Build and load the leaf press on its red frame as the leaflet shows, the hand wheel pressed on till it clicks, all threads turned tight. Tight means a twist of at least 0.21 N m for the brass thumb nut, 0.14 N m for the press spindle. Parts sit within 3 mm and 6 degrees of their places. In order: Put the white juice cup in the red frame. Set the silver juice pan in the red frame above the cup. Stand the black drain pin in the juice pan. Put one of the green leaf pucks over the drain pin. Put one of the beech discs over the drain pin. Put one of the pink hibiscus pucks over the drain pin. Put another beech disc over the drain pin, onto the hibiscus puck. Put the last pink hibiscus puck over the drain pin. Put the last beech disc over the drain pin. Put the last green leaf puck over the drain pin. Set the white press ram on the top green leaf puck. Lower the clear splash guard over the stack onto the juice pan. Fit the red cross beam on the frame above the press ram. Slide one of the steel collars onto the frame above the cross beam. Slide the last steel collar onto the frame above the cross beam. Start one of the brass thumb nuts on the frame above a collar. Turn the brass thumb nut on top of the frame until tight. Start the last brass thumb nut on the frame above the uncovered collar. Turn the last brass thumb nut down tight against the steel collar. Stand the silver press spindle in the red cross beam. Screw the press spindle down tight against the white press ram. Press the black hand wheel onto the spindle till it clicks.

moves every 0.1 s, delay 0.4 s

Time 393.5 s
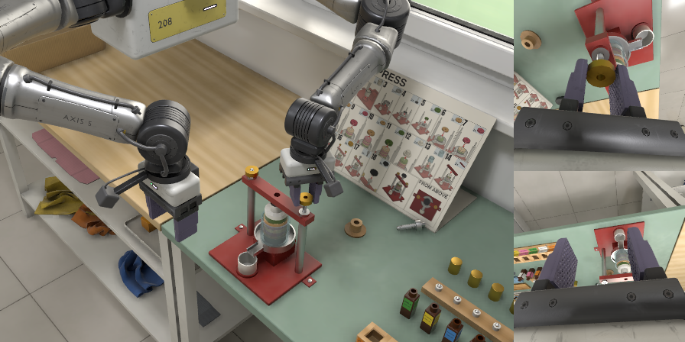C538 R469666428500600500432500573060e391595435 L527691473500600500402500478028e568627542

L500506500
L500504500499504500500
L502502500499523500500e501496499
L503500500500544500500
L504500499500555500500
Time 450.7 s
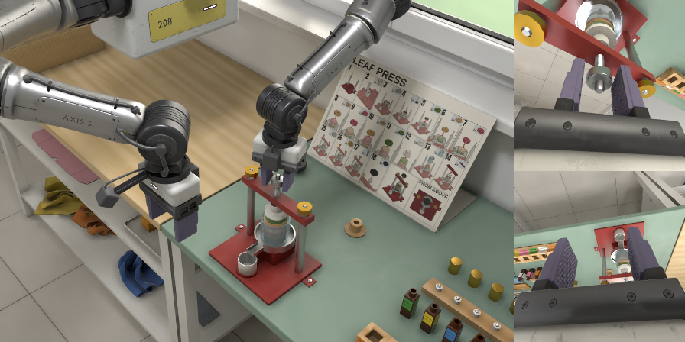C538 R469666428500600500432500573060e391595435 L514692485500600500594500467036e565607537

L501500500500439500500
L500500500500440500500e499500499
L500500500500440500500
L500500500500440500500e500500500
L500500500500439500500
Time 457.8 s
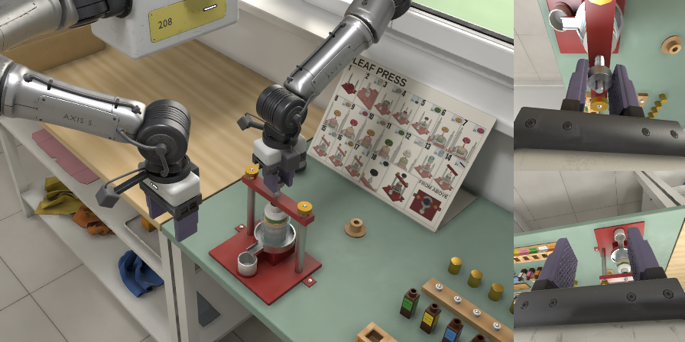C538 R469666428500600500432500573060e391594435 L514692485500600500589500545026e565607536

L500500500500519500500
L500500500500521500500
L500500500500533500500e499499499
Re499503500 L500500500500544500500
L500500500500532500500
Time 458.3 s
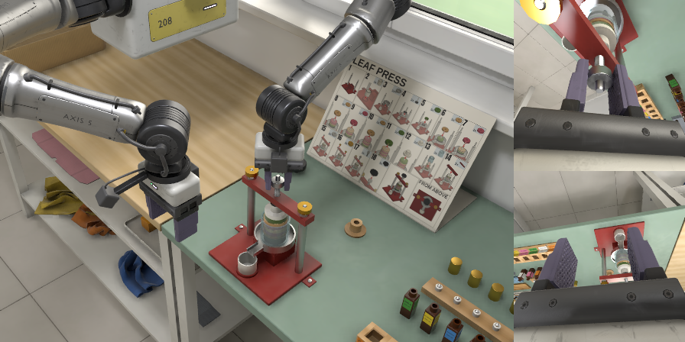C538 R469666428500600500432500573060e391594435 L514692485500600500600500492026e565607537

L501500500500513500500
hold
hold
L501500500500499500510
L501500500500494500509
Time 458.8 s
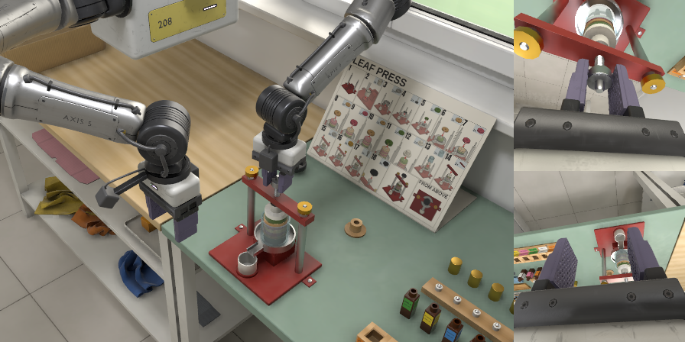C538 R469666428500600500432500573060e391595435 L514692485500600500580500440026e565607537

L501500500500475500500e499499499
L501500500500456500500
L501500500500446500500e499500499
L500500500500443500500
L499500500500443500500e499500499
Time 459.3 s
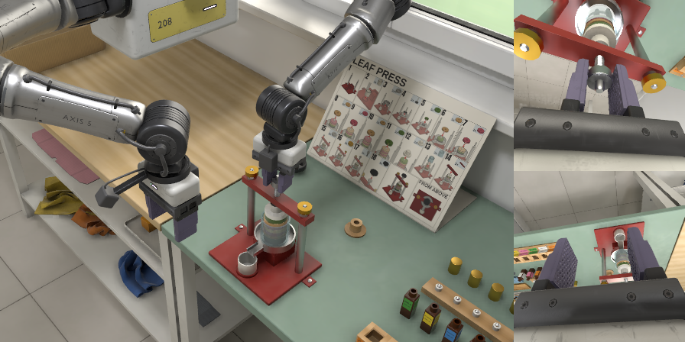C538 R469666428500600500432500573060e391595435 L514692485500600500583500444026e565607537

L499500500500443500500
L500500500500443500500e500501500
L500500500500443500500
L500500500500443500500e500500500
L500500500500443500500
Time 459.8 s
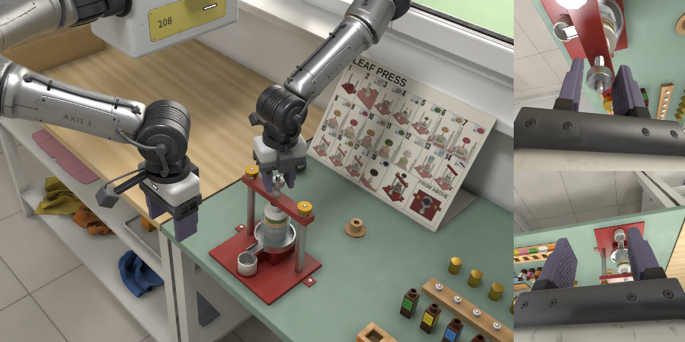C538 R469666428500600500432500573060e391595435 L514692485500600500592500539035e565607537

Re500501500 L500500500500444500500e500499500
L500500500500444500500
L500500500500443500500e500501500
L500500500500443500500
L500500500500443500500e500501500
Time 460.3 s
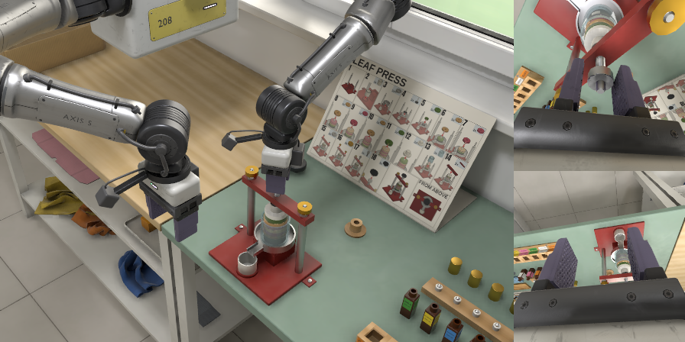C538 R469666428500600500432500573060e391594435 L514692485500600500513500599035e565608537

L500500500500443500500
L500500500500444500500e501501500
L500501501500444500500
L500500500500443500500e501500500
L500500500500443500500
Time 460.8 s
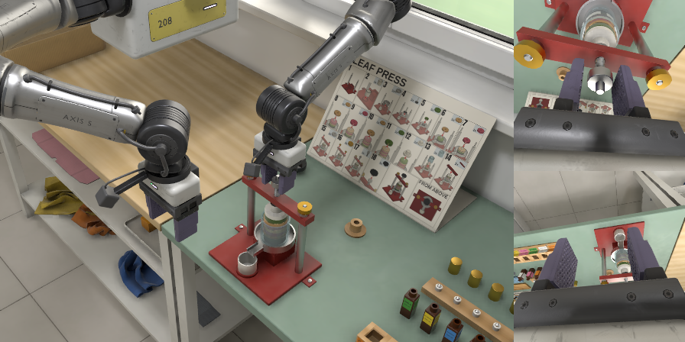C538 R469666428500600500432500573060e391595435 L514692485500600500421500561035e565608537

L500500500500443500500e501499500
L500500500500443500500
L500500500500444500500
L500500500500443500500e500500499
L500500500500443500500
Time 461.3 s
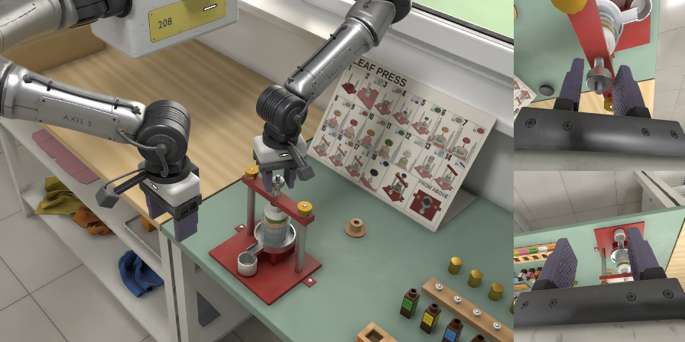C538 R469666428500600500432500573060e391595435 L514692485500600500407500463035e566609537

L500499500500444499500
L500500500500444500500
L500500500499447500500e501502501
L500500500499466500500
L500500500500487500500
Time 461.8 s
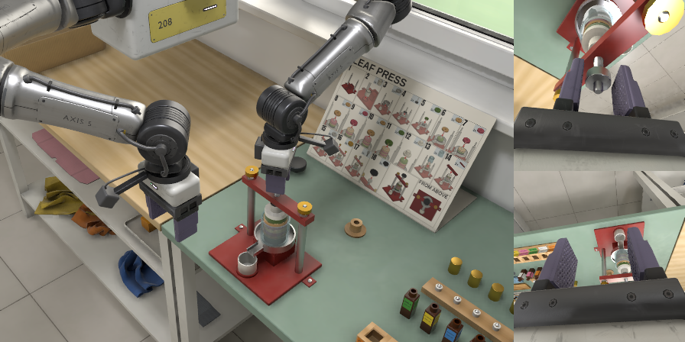C538 R469666428500600500432500573060e391595435 L514692485500600500485500401035e566609537

hold
hold
L500500500500501500465
L500500500500505500500
L500500500500524500500
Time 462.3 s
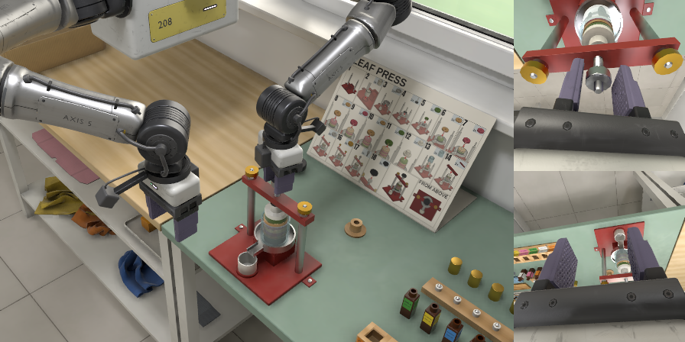C538 R469666428500600500432500573060e391595435 L514692485500600500545500411035e566611538

L500500500500545500500e499497499
L500500499500555500500
L500500499500556500500
L500500499500557500500e499496498
L500500499500557500500
L500500499500557500500
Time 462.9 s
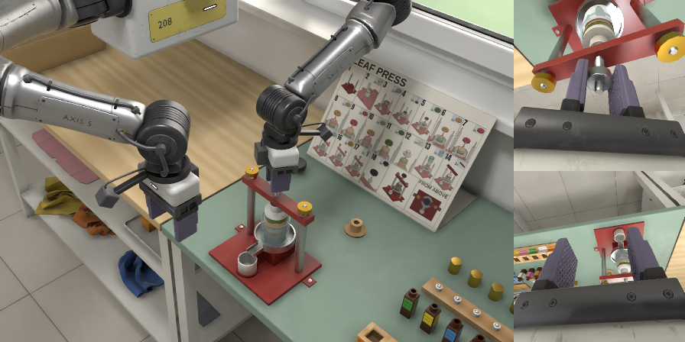C538 R469666428500600500432500573060e391595435 L514692485500600500512500401026e566610538

L500500499500557500500e499499498
L500500499500557500500
L500500499500557500500e500498499
L500500499500557500500
L500500499500557500500e498498499
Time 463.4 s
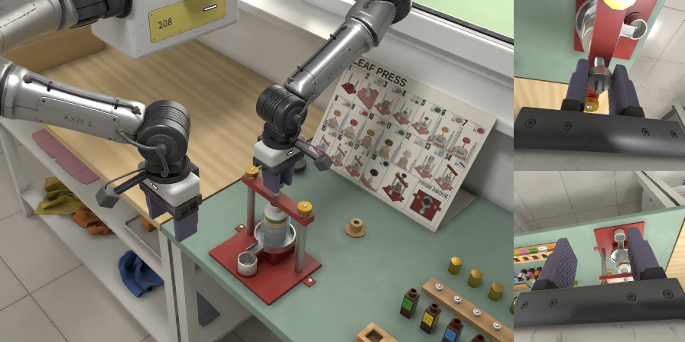C538 R469666428500600500432500573060e391595435 L514692486500600500421500439026e566610537

L500500499500556500500
L500500499500554500500e499498499
L500500499500541500500
L500500499500528500500
L500500499500521500500
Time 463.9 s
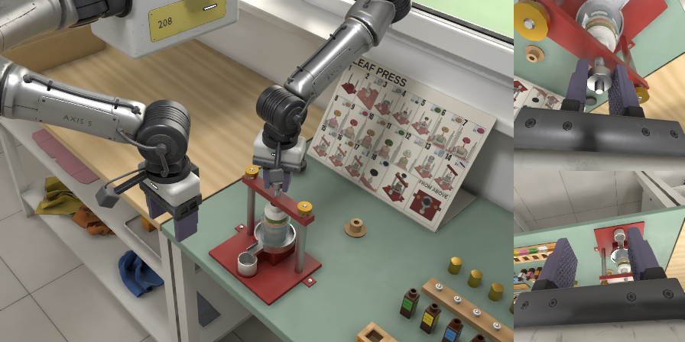C538 R469666428500600500432500573060e391595435 L514692486500600500407500538026e565609537

L500500499500519500500
L500500499500518500500
L500500499500521500500e498497499
L500500499500534500500
L500500499500548500500
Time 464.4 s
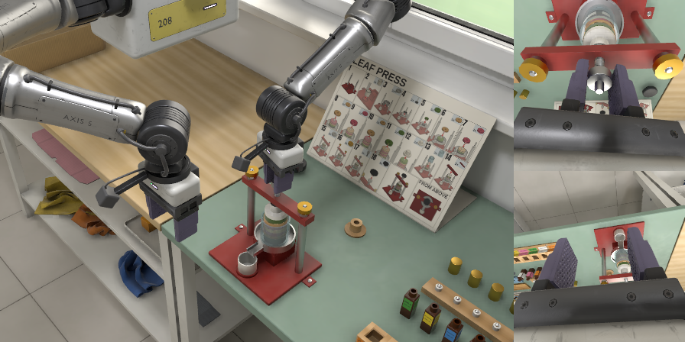C538 R469666428500600500432500573060e391595435 L514693485500600500453500588026e565608537

L500500499500555500500e499500499
L500500499500556500500
Re500501500 L500500499500557500500e499498499
L500500499500557500500
L500500499500557500500e499498499
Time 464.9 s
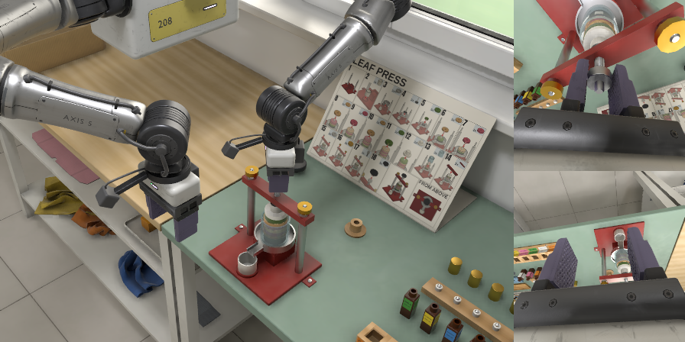C538 R469666428500600500432500573060e391595435 L514693485500600500507500600026e565608537

L500500499500557500500
L500500499500556500500
Re500501500 L500500499500557500500e499499499
L500500499500557500500
L500500499500553500500
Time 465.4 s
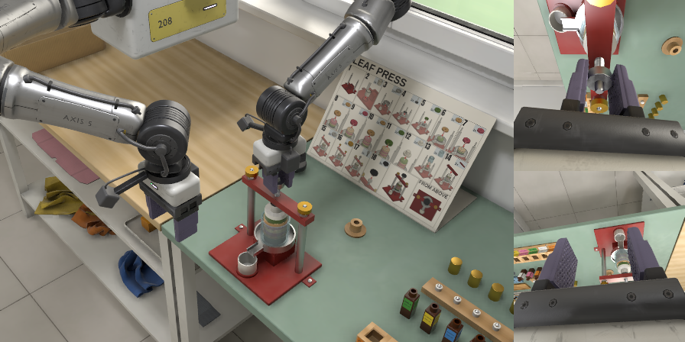C538 R469666428500600500432500573060e391595435 L514693485500600500589500545026e565607536

L500500499500534500500
hold
hold
hold
L500500499500499500510
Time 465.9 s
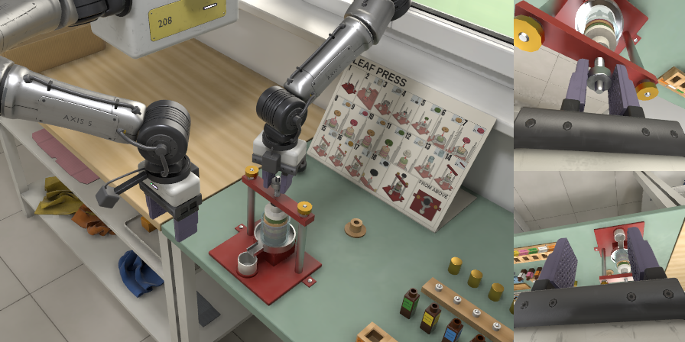C538 R469666428500600500432500573060e391595435 L514693485500600500585500447026e565607536

L500500499500495500509e499498499
L500500499500474500500e499498499
L500500499500453500500
Re500500501 L500500499500442500500e500500500
L500500500500440500500
L500500501500440499500
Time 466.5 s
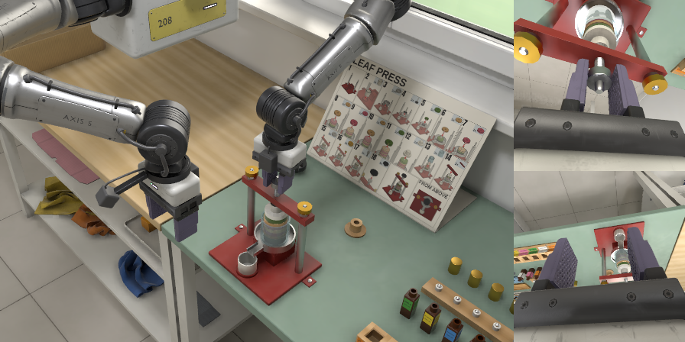C538 R469666428500600500432500573060e391595435 L514693485500600500580500440026e565607536

L500500501500440500500e500499500
L500501500500440500500
L500500500500441500500
L500500500500441500500e500501500
L500500500500440500500
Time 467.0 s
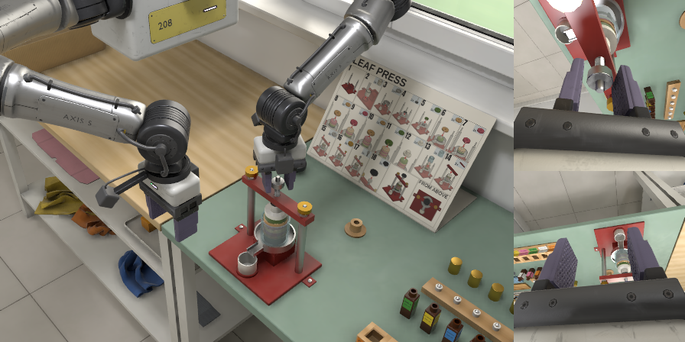C538 R469666428500600500432500573060e391595435 L514693485500600500594500533035e565608536

L500500500500440500500
L500500500500441500500e500501500
L500500500500441500500
L500500500500440500500e500500500
Re498503500 L500500500500440500500
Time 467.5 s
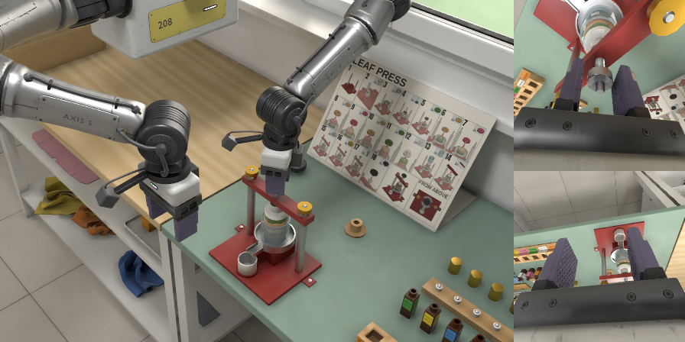C538 R469666428500600500432500573060e391594435 L514693485500600500514500599035e565608537

L500500500500441500500
L500500500500441500500e501501500
L500500500500440500500
L500500500500440500500e500499499
L500500500500445500500
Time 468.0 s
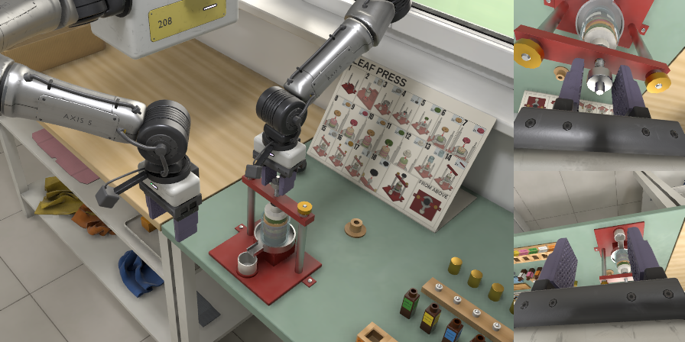C538 R469666428500600500432500573060e391594435 L514693485500600500419500558035e565609537

L500500500500465500500
hold
L500500500500498500500
hold
hold
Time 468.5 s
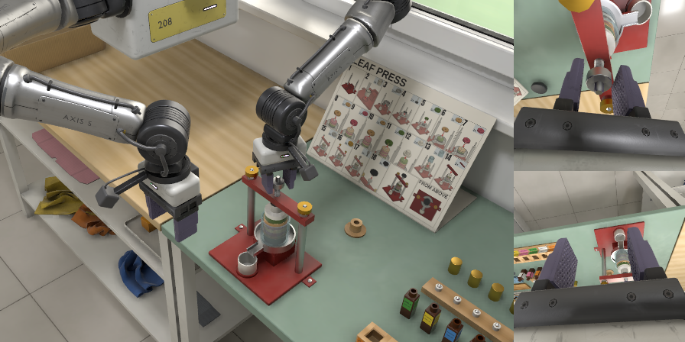C538 R469666428500600500432500573060e391595435 L514693485500600500410500457035e565609537

L500500500500501500465
L500500500500505500500
L500500500500524500500
L500500500500545500500e500498500
L500500500500556500500
L500500500500555500500
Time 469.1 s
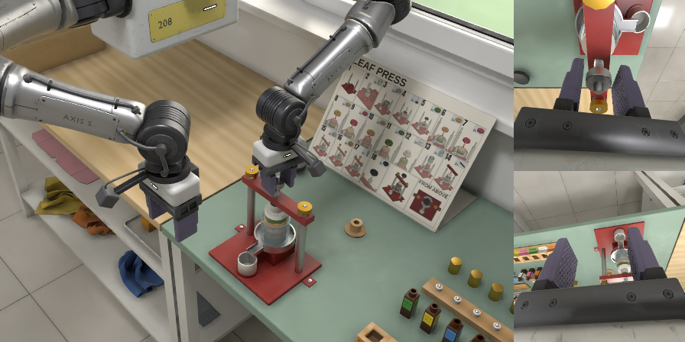C538 R469666428500600500432500573060e391595435 L514693485500600500415500447035e566610537

L500500500500542500500e501498500
L500500500500528500500
L500500500500521500500
L500500500500519500500
L500500500500519500500
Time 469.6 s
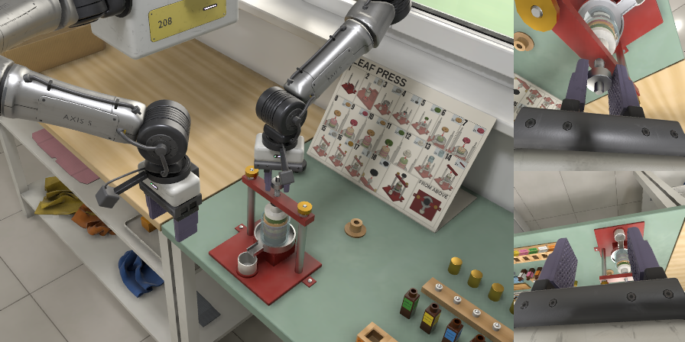C538 R469666428500600500432500573060e391595435 L514693485500600500402500518026e566610537

L500500500500519500500e500498499
L501500500500519500500
L501500500500519500500
L501500500500519500500
L501500500500519500500
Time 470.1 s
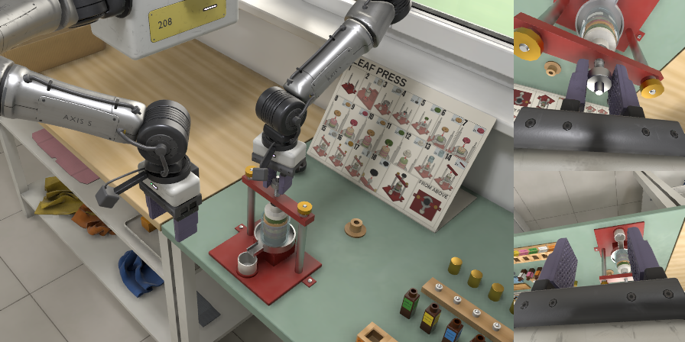C538 R469666428500600500432500573060e391595435 L514693485500600500418500558026e565609537

L501500500500518500500e500498499
L501500500500521500500
L501500500500535500500
L501500500500549500500e498498499
L501500499500556500500
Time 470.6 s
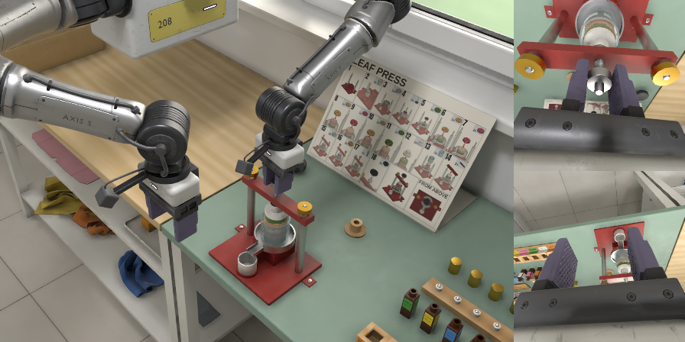C538 R469666428500600500432500573060e391595435 L514693485500600500444500583026e565609537

L501499499500557500500
L501499499500557500500e499498499
L501499499500558500500
L501499499500558500500
L501499499500558500500e499499499
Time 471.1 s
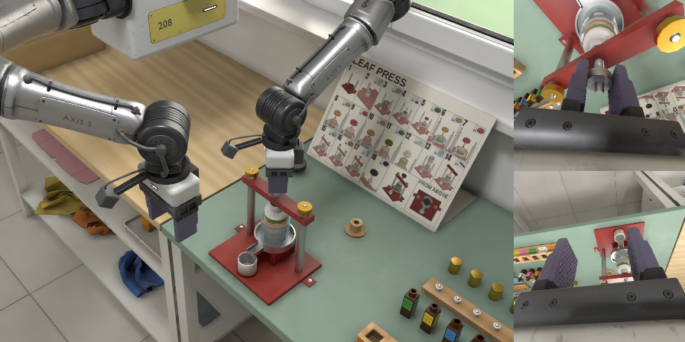C538 R469666428500600500432500573060e391595435 L514693485500600500511500599026e565608537

L501499499500558499500
L500499499500554499500
L500500500500481501500e501501501
L500500501500460501500
hold
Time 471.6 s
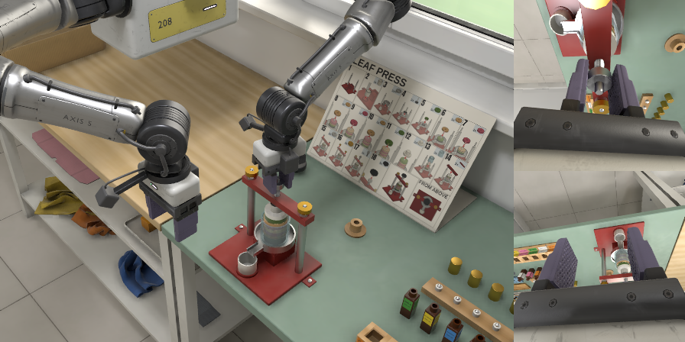C538 R469666428500600500432500573060e391595435 L514693486500600500592500540026e565608537

hold
hold
L500500501500508501500
L500500501500516501500
L500500501500520501500
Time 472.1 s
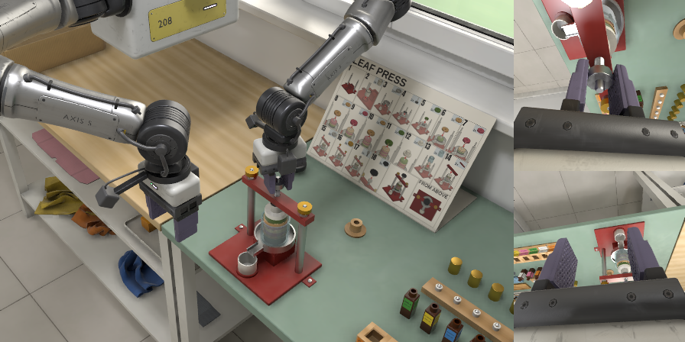C538 R469666428500600500432500573060e391595435 L514693485500600500593500536026e565608536

L500500501500521501500
L500500502500521501500
L500500502500520501500
L500500502500513500500
hold
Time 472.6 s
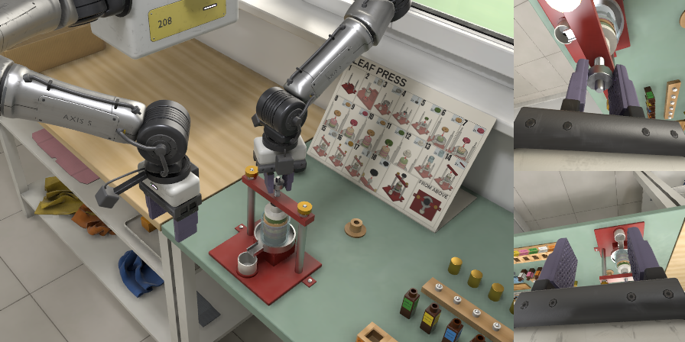C538 R469666428500600500432500573060e391595435 L514693485500600500598500519026e565608536

hold
L500500501501502500537
hold
hold
hold
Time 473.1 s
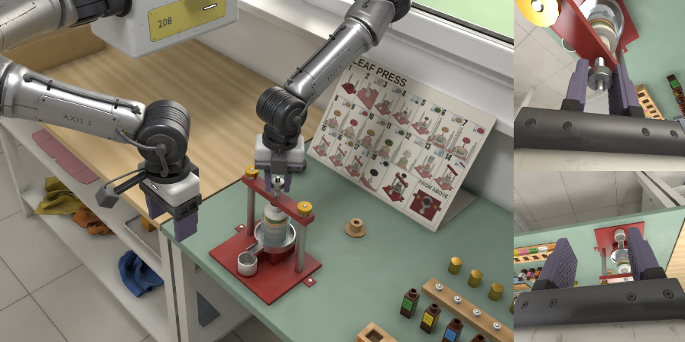C538 R469666428500600500432500573060e391595435 L514693485500600500600500495026e565608537

hold
hold
hold
hold
L500499500
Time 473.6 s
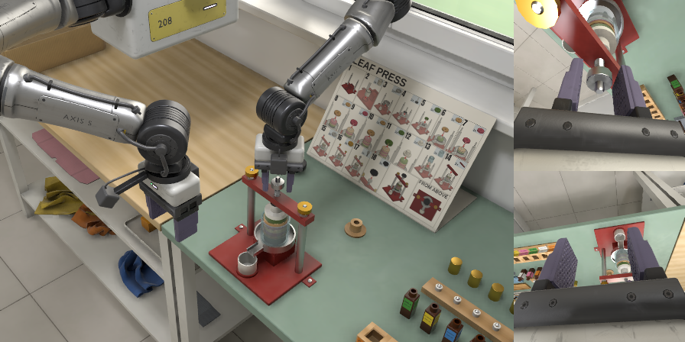C538 R469666428500600500432500573060e391595435 L514693486500600500600500494041e565608537

Re500501500 L501493502500501500500e501492501
L502487507500502500500e505488505
L505484521500506500500e513483514
L508485536500510500500e518482521
L511496549500514500500
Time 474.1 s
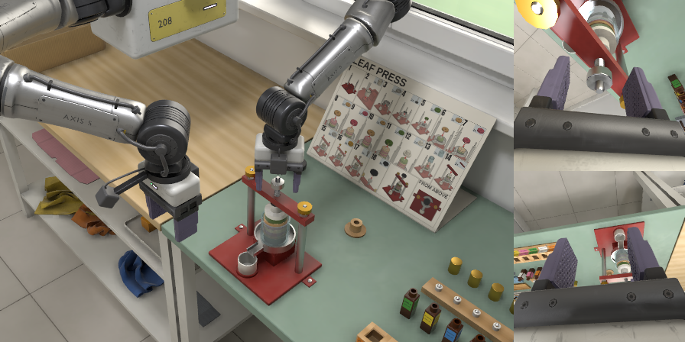C538 R469666428500600500432500573060e391595435 L514693486500600500600500493063e565608537

L513508555500516500500
L513521556501516500500
L512529555501515500500
L511535552500514501500
Re500499500 L511538549500514500500e517529529
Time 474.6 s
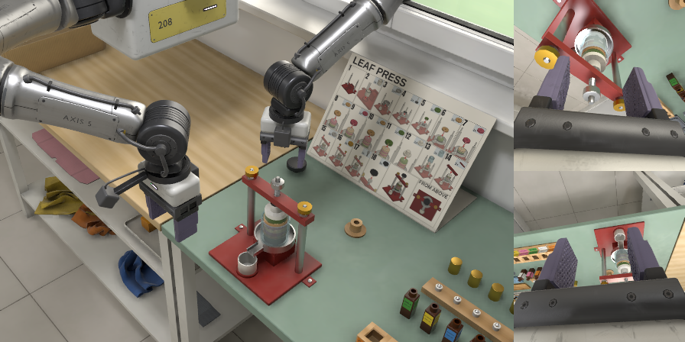C538 R469666428500600500432500573060e391595435 L518688502500600500597500476063e573601545

L511541548501514500500e517537534
L511542548501513500500
L511542547500513500500e511537538
L511541546500513500500e510535541
L510540547500513500500e506530537
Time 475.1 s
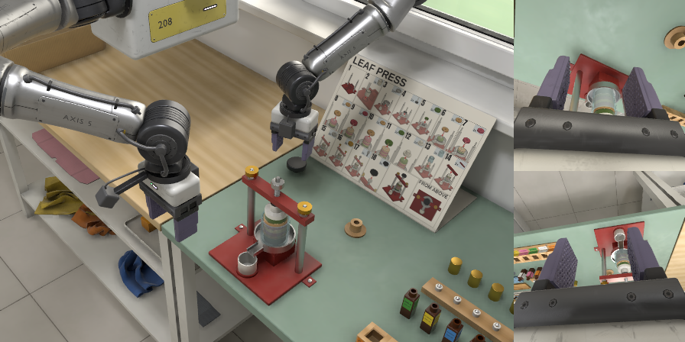C538 R469666428500600500432500573060e391595435 L525705530500600500587500451063e583610560

L510538544500512499500e503523530
L508530534500509499500
L506521523500507500500
L503510511
L501503504
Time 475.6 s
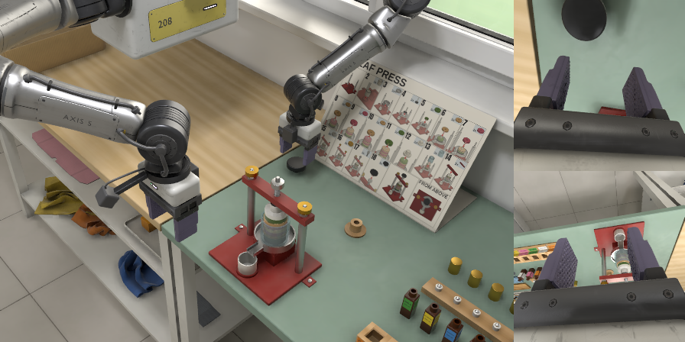C538 R469666428500600500432500573060e391595435 L531727555499600500572501431063e589628580

hold
L500500500
L500500499
L499504499500499500500
L497509499
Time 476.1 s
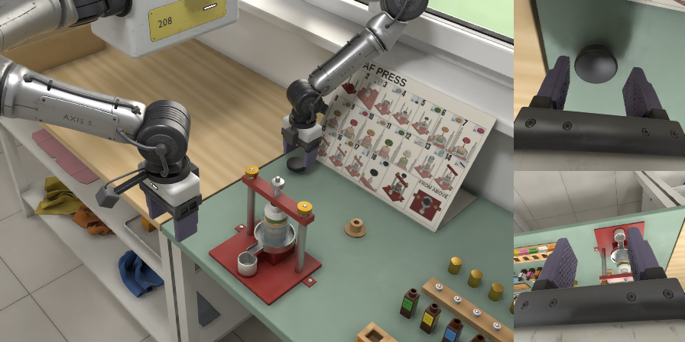C538 R469666428500600500432500573060e391595435 L533734564500600500566500425063e589634587

L496515499500499500500
L497518499500499500500
L498515500
L499510500
hold
hold
